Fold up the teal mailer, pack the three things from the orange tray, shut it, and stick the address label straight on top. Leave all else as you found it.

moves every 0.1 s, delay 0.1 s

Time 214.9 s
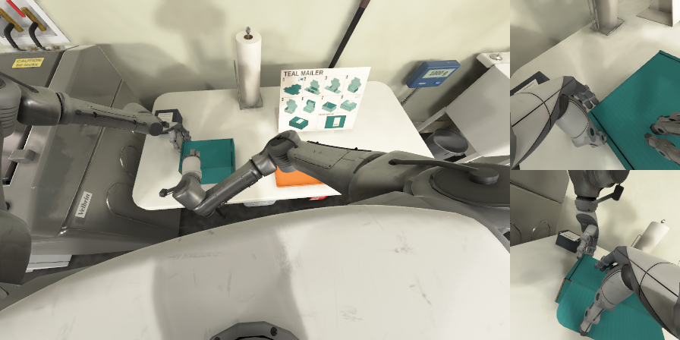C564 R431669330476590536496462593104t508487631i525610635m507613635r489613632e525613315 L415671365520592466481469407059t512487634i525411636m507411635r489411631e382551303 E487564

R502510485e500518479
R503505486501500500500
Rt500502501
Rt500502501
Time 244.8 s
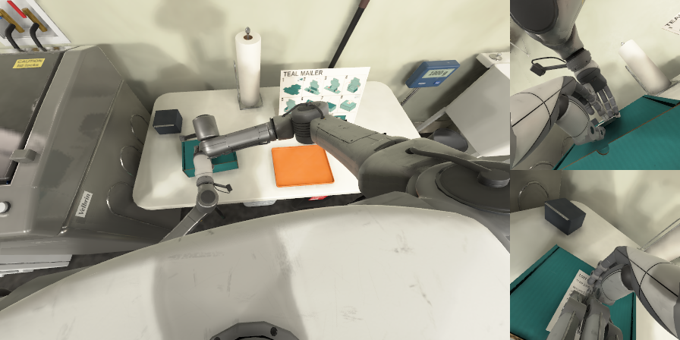C564 R444668363492599488478510597005t517540635i525561635m507560634r489562632e541598334 L447663348482561577515579440031t514476634i525428635m506428635r489427631e410639223 E487564

Rm500509504 L501499499t501496501
L502500496t501496500
Rm500509505 L502500493
Ri501504501 L503500491
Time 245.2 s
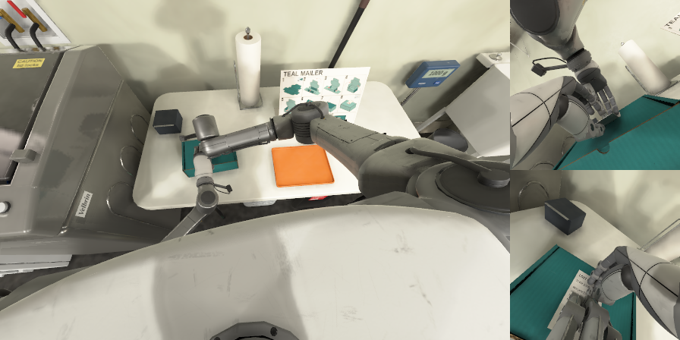C564 R444668363492599488478510597005t517540635i525561635m506560634r489562632e541598334 L447663347482561577515579440027t515471634i525428635m506428635r489427631e410639223 E487564

Rm501510505 L504499488t500499500
L504499485
Rr500501500 L504499483
L504499485t500501500
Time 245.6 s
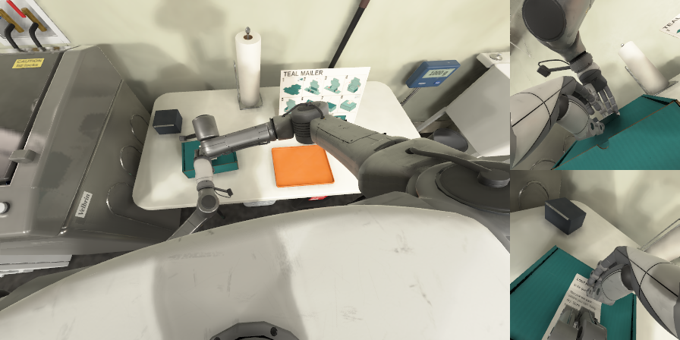C564 R444668363492599488478510597003t517540635i525560635m506558634r489561631e541598333 L448663342482561577515579441025t515469635i525428635m506428635r489427631e410639218 E487564

Rm501513506 L503499486
Rm501514506 L503500488
Rm501514506 L502500491t500501500
Rm501514506
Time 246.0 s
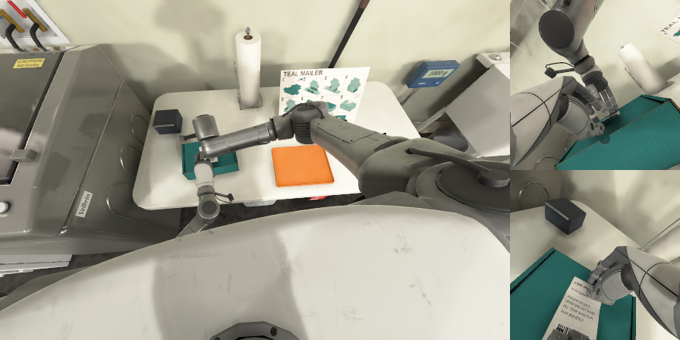C564 R444668363492599488478510597005t517540635i525562635m507559634r489562631e541598334 L449663338482561577515579441026t515470635i525428635m506428635r489427631e410639215 E487564

Ri500503501m501515506
hold
Ri500502501m501516506
hold
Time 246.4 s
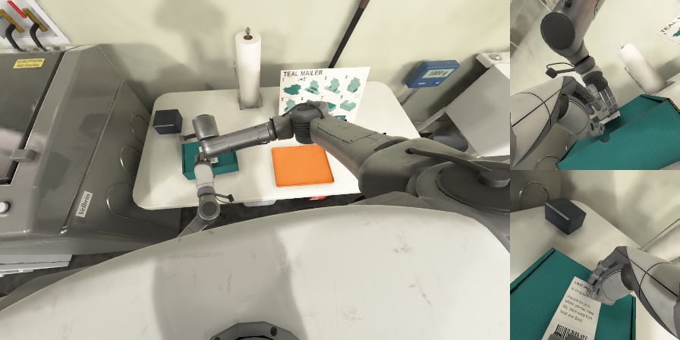C564 R444668363492599488478510597005t517540635i525562635m506559634r489562631e541598334 L449663337482561577515579441026t515471635i525428635m506428635r489427631e410639215 E487564

Rm501516506 L501501498
Rm501517506 L502503493499501500500
L504505487498503500500
Ri500501501 L507507481497504500500
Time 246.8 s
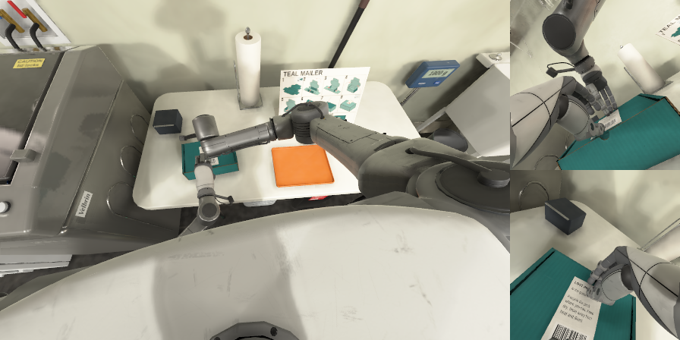C564 R444668363492599488478510597005t517540635i525562636m506560634r489562631e541598334 L450664335483562576513578439026t515471635i525428635m506428635r489427631e409638213 E487564

Rm501517507 L509509477497505500500
Rm501517507 L509510475497505500500e489494487
Rm501517506 L507512478497505499500
Ri501501500 L505519485
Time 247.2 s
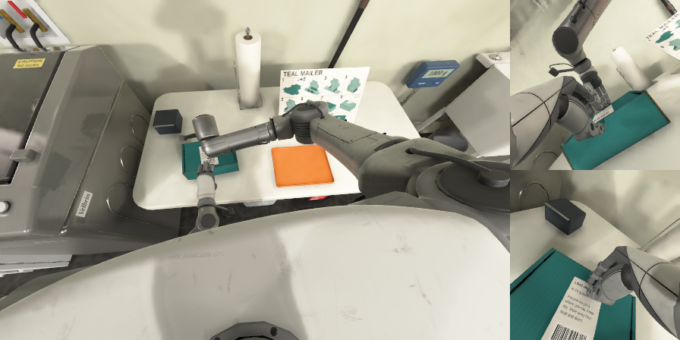C564 R444667363492599488478510597005t517540635i525562636m506561635r489562631e541598334 L453669325489566575510575435026t515471635i525428635m506428635r489427631e406636208 E487564

Rm501518507 L503525493499502500500
L502527501
Ri500501500 L500524506499501500500
L499514509
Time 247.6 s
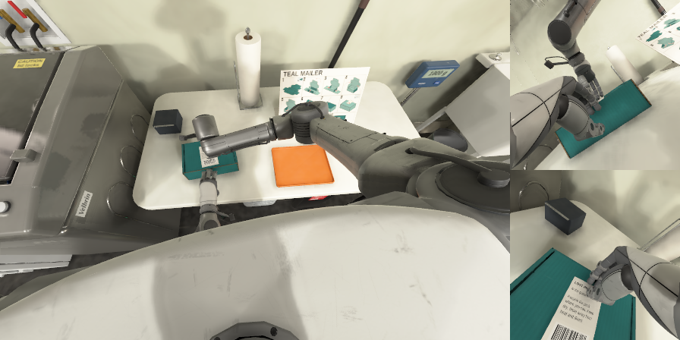C564 R444668363492599488478510597005t517540635i525562636m506560635r489562631e541598334 L454679324490566574508575434026t515471635i525428635m506428635r489427631e406637210 E487564

Ri500501499 L498505508
Rm501519507 L499501505
Ri499500500
Ri500499500
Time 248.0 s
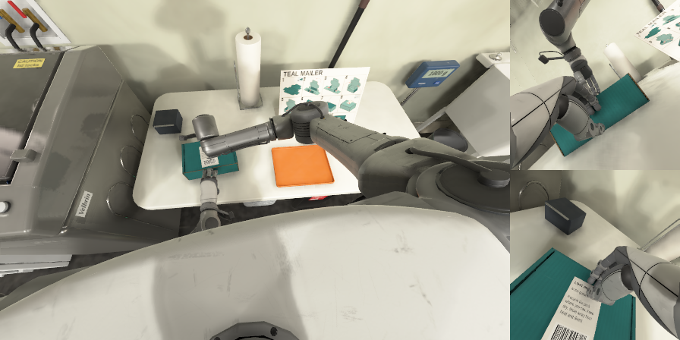C564 R444668363492599488478510597006t517540635i525563635m506560635r489562631e541597334 L454681327491567574508575434026t515471635i525428635m506428635r489427631e406637212 E487564

Rm501520507
R503506498i500499500
R504506492e503502499
R506507484e506504499
R507508476
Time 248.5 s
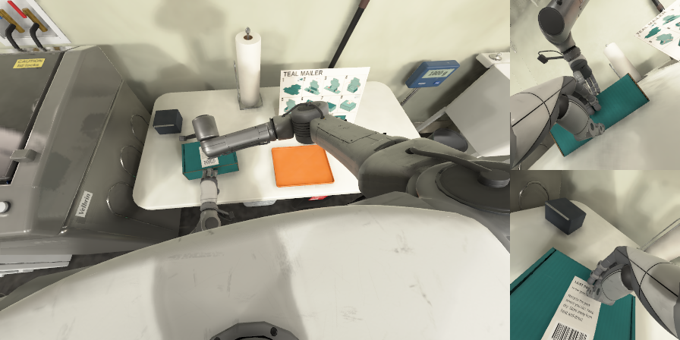C564 R444667362492599489478509597007t517540635i525561635m507564636r489562631e541597334 L454681327491567574508575434026t515471635i525428635m506428635r489427631e406637212 E487564

R508509471m500512505
R508512467m500503504
R508514466
R508514466m499490501e506511492
